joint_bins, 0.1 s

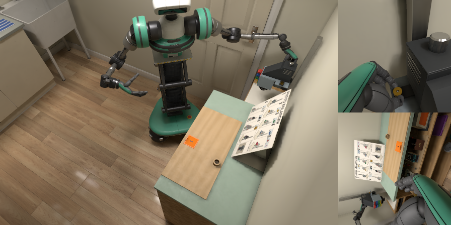R joints -10 37 30 115 115 -89 65, 346 -249 1103, -22 96 16, 71 27 -65, 96, tips 15 -12 123, 21 106 124, 4 106 125, -13 107 122, -28 104 102. L joints -18 51 64 62 72 -63 -4, 273 784 953, 41 -26 -88, -60 -80 -4, 7, tips 18 -32 124, 15 -64 126, 6 -44 63, -10 -42 57, -22 -41 52. Torso joints 317. Base. Camera 1292 -201 2064, -59 7 -81, 17 98 -4

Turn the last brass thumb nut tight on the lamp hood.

128 128 128 128 128 128 128 255 128 128 128 128 128 128 128 128 128 128 128 128 128 128 128 126 126 128 133 125 130 134 25 128 129 128 128 128 128 128 128 128 128 128 128 128 128 128 128 128 128 128
